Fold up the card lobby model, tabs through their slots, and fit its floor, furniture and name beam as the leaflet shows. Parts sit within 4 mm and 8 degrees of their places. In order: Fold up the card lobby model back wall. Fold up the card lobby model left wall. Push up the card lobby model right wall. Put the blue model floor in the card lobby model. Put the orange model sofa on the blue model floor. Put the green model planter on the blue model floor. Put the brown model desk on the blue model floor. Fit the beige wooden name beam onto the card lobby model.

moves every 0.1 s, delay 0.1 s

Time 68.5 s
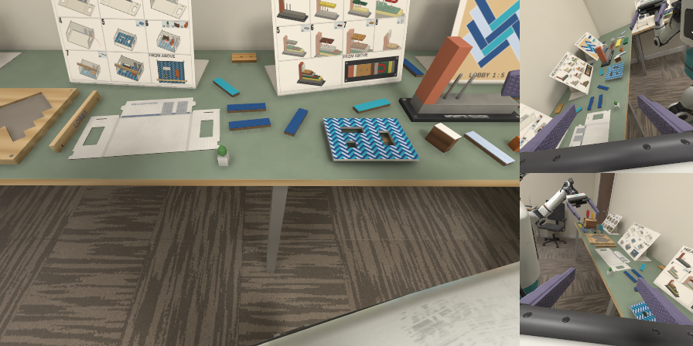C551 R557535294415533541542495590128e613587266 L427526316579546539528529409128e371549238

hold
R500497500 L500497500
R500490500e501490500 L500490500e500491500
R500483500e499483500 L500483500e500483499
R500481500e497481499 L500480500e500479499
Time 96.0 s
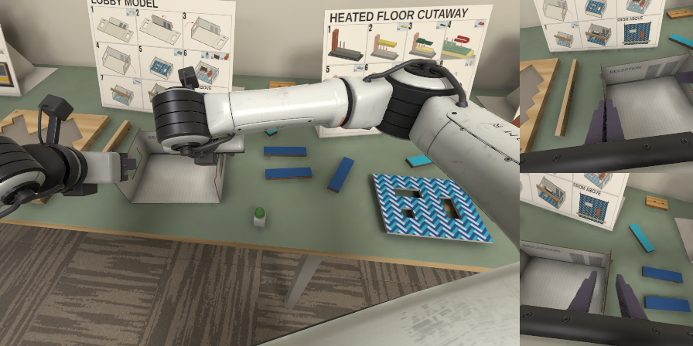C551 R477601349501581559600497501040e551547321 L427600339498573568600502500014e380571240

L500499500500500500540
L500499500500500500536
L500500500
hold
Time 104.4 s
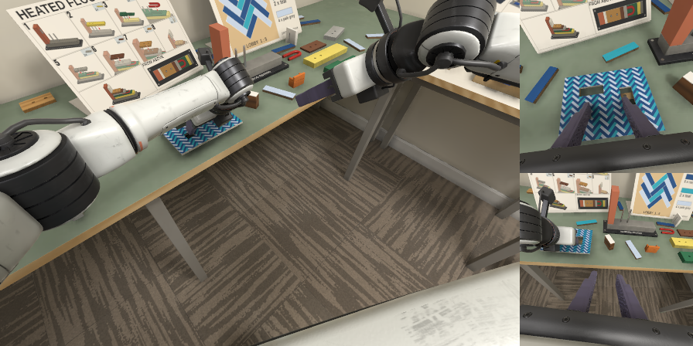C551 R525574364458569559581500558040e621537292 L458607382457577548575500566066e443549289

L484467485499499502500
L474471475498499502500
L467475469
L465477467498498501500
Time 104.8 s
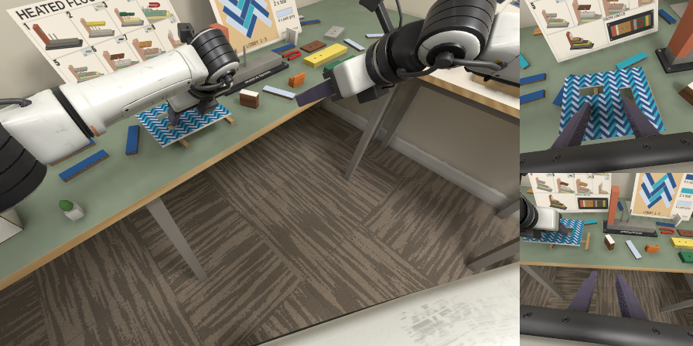C551 R525574364458569559581500558040e621537292 L450593374455576547574503567066e431543289

L464480466498498502500
L464483466498498502500e458489484
L463487465498498502500e461485483
L462490464497498502500
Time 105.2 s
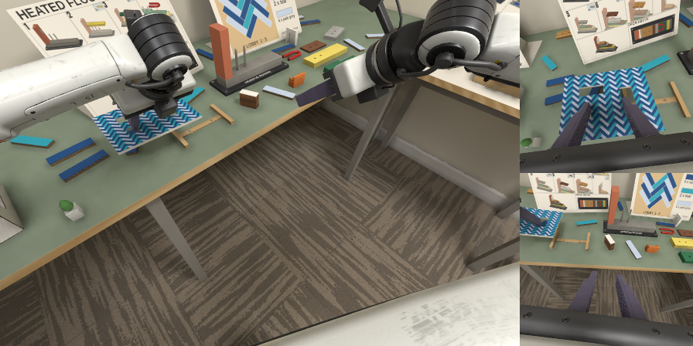C551 R525574364458569559581500558040e621537292 L435585359453576545573505568066e410540283

L462494464497498501500
Re500499500 L462497464497498501500e464488473
L462500464498498502500e466485471
L462500464498498502500e468493469
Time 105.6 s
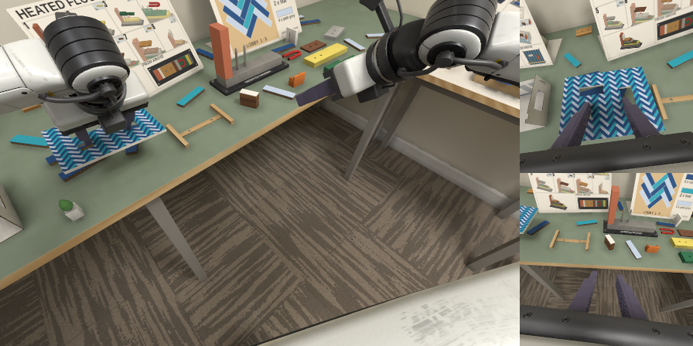C551 R525574364458569559581500558040e621537292 L418582343450576542572509569066e393535272

L462501463
L461500463498498501500
L462499464498498502500
L462499464498499502500
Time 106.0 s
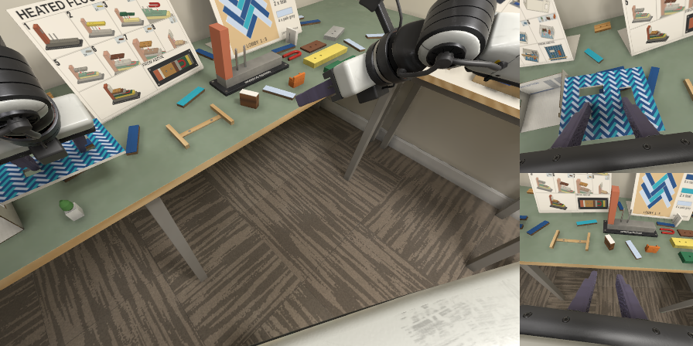C551 R525574364458569559581500558040e621537292 L402582327448576539570511571066e379533256

L462498464498499502500
L462497464498498502500
L463496464498498502500
L463495464498498501500
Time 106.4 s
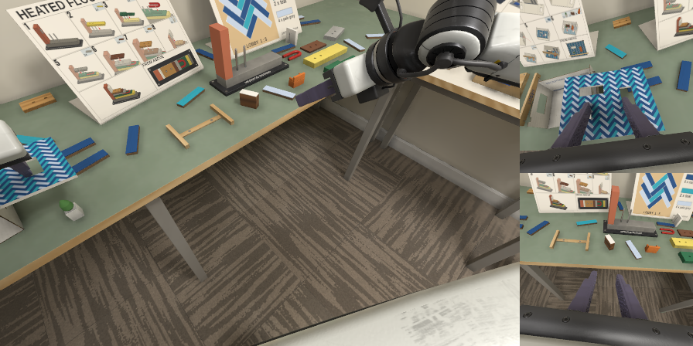C551 R525574364458569559581500558040e621537292 L385581311446576537569515571066e369534236

L463493465498498501500
L463493465498499502500
L464496465498499502500
L466502468498498502500
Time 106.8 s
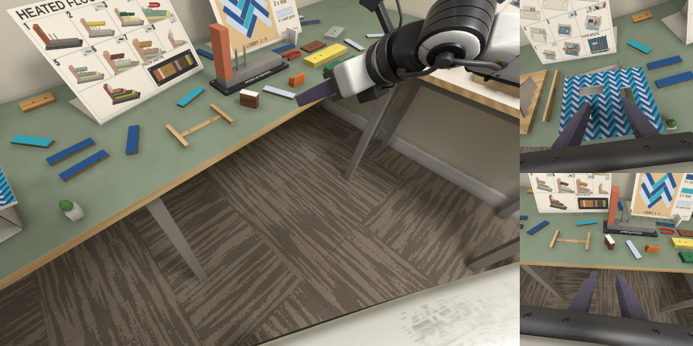C551 R525574364458569559581500558040e621537292 L369579295444575534567518572066e366534213

L478511480
L492517492499499501500
L499512498
hold
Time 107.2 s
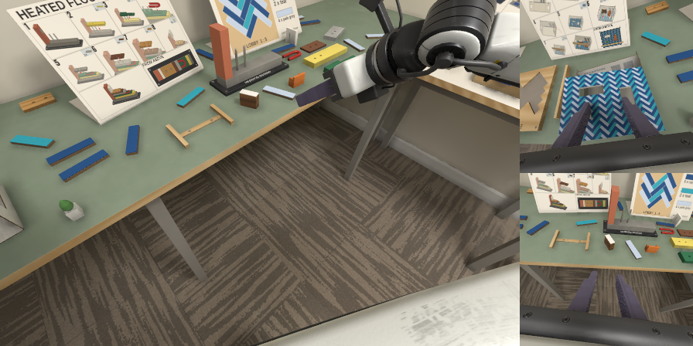C551 R525574364458569559581500558040e621537292 L361584288442575531565521573066e367535199

L500500500
hold
L499500501
L496504504
L492510508500500501500
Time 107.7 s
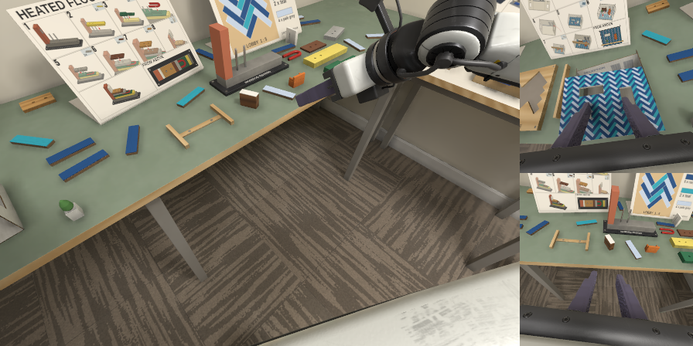C551 R525574364458569559581500558040e621537292 L361584288442575531565521573066e367536200

L488517511
L486522513
L486525513
L488527511502500499500
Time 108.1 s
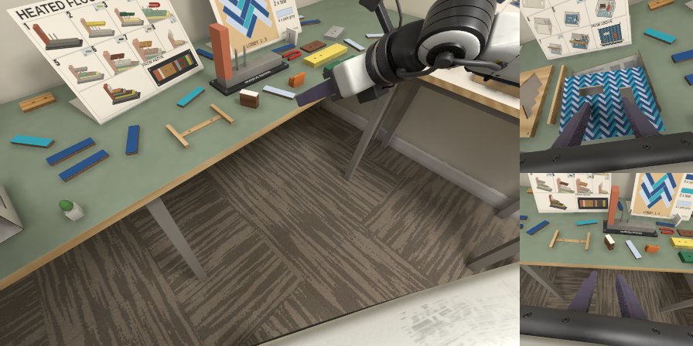C551 R525574364458569559581500558040e621537292 L356591292441575531565521573066e366537203

L491528508505500496500
L494528505509501493500
L496526502510501491500
L497521500510500491500
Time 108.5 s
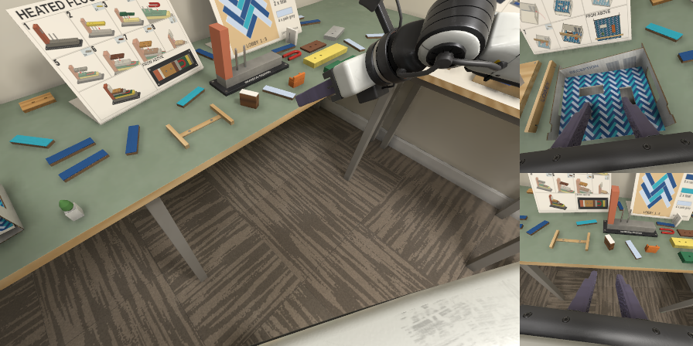C551 R525574364458569559581500558040e621537292 L351604296446576536566513574066e366538202

L498514501
L498508502502500498500
L498504502
L499503501
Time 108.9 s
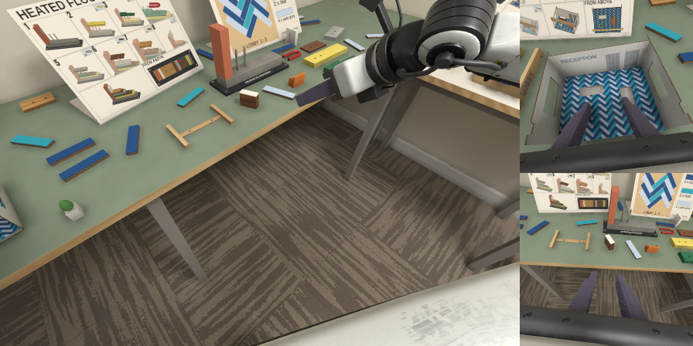C551 R525574364458569559581500558040e621537292 L350610297452576543567500574066e367538197

hold
hold
L500500500
hold
hold
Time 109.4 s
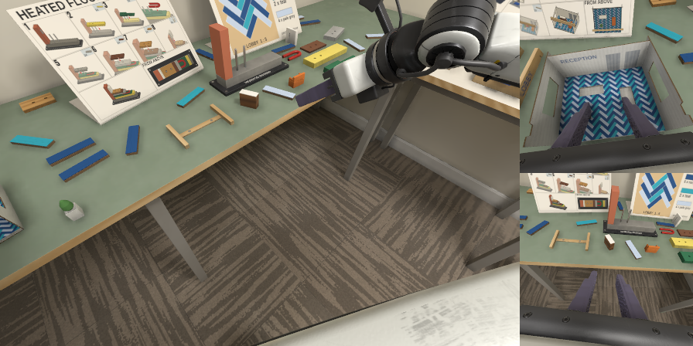C551 R525574364458569559581500558040e621537292 L350611297452576543567500574066e367538198

hold
L500501500500500500511
hold
hold
hold
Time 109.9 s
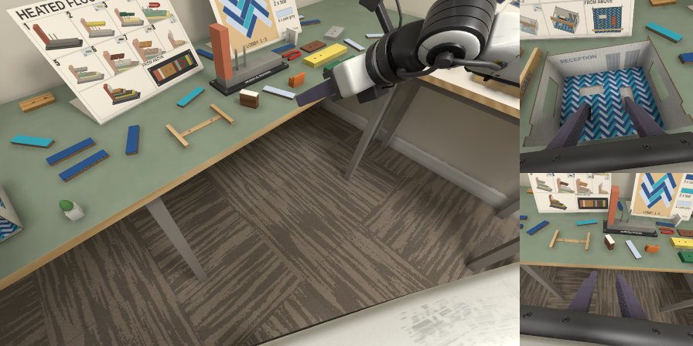C551 R525574364458569559581500558040e621537292 L350611297452576543567500574077e367538198

L500498500
L502487502500504500500
L505473504501509500500
L514462508501513500500
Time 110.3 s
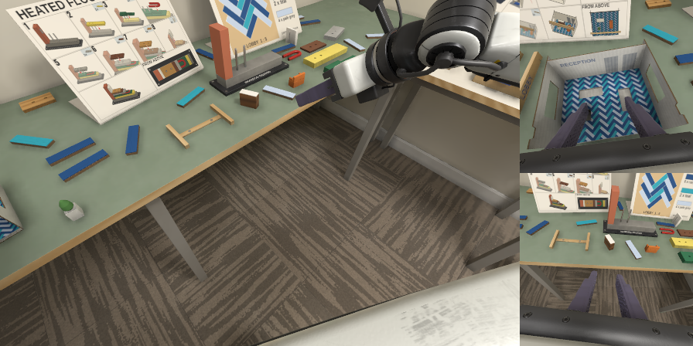C551 R525574364458569559581500558040e621537292 L351607298454576545570500571077e367537197

L523456514501514501500
L528456518501514501500
L530458520501514500500
L534461522501515500500
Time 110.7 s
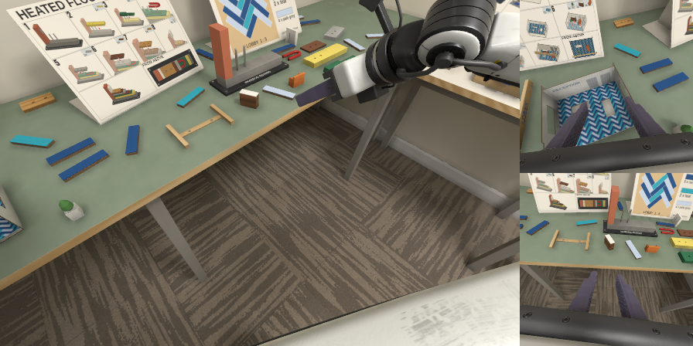C551 R525574364458569559581500558040e621537292 L361588304464575555583500555077e368536193

L538466524501516500500
L541476526501516500500
L544486528501517500500
L546493530502517500500
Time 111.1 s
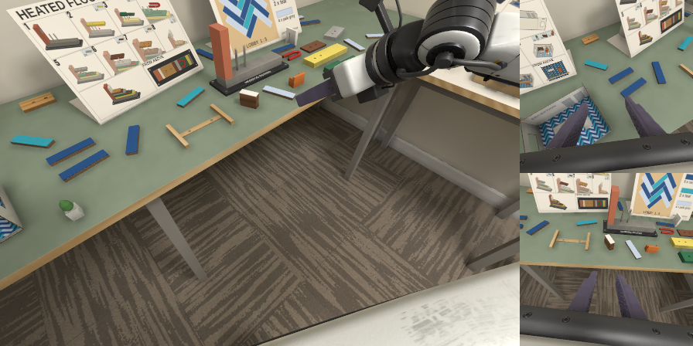C551 R525574364458569559582500558040e621537292 L378575315478574563594499533077e366535201

L548498530502516500500e498499532
Re500497501 L549500530502516500500e500498534
L549501530502516500500e501500535
L548504529501516500500e503503536
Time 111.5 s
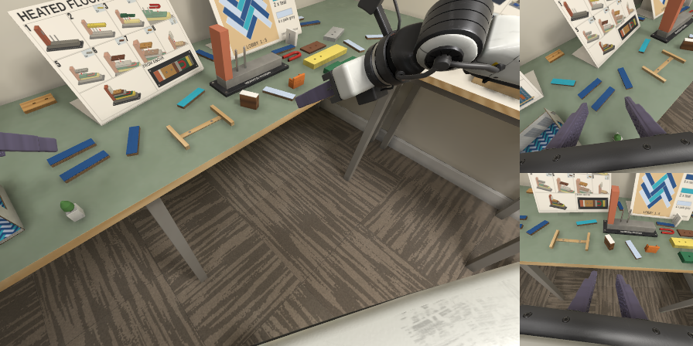C551 R525575364458569559582500558040e621537292 L399575328494573569600499509077e366536216

L548506529501516500500e506503538
L547509529502515500500e508503537
L546511528502514500500
L538510522501512500500
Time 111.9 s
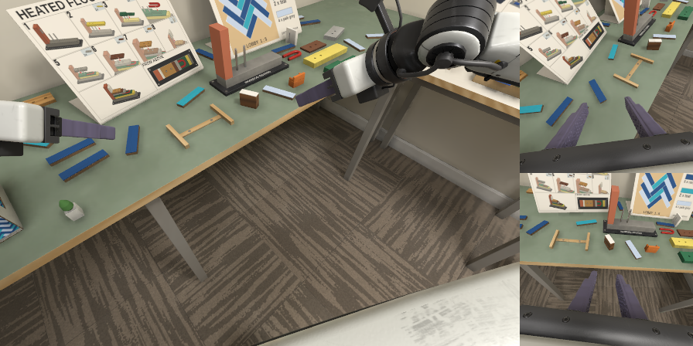C551 R525574364458569559582500558040e621537292 L420577341510571569599500485077e368536232

L527508515501509500500
L514504508501505500500
L504502503
hold
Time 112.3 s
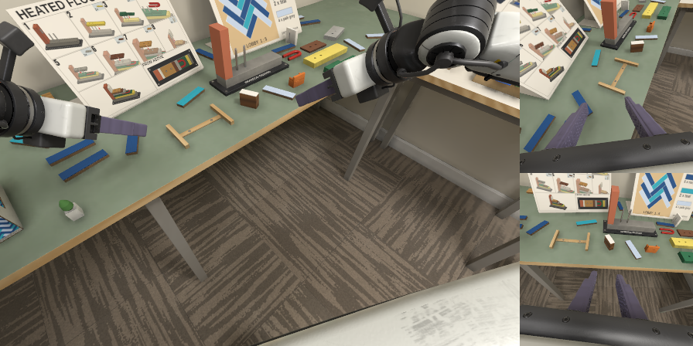C551 R525574364458569559581500558040e621537292 L430580347518571568597500474077e372538242

hold
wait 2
B502500498
B508500490
B518500478
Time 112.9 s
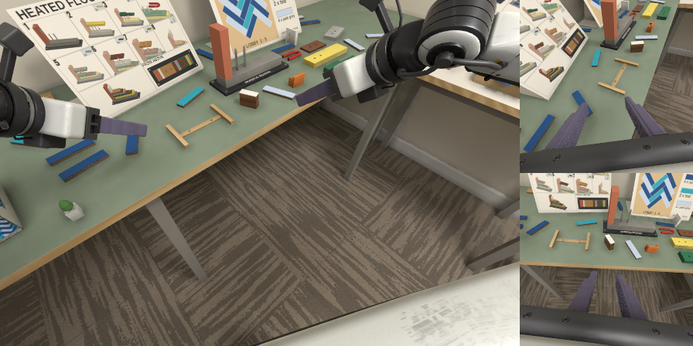C551 R525574364458569559581500558040e621537292 L430580347518571568597500474077e372538243

L501501502 B529499465
R501501501 B539498453
L501501501 B547498443
R501501501 L501500501 B554497435
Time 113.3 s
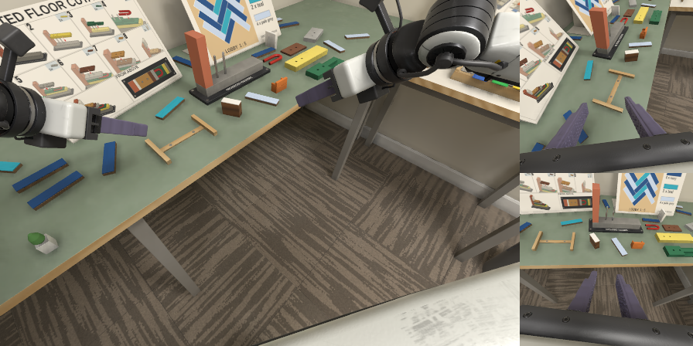C551 R526574364458569559582500558040e621537292 L430580347518571568597500474077e372538243

L501500501 B558496430
B560496427
B561496426
B560496427
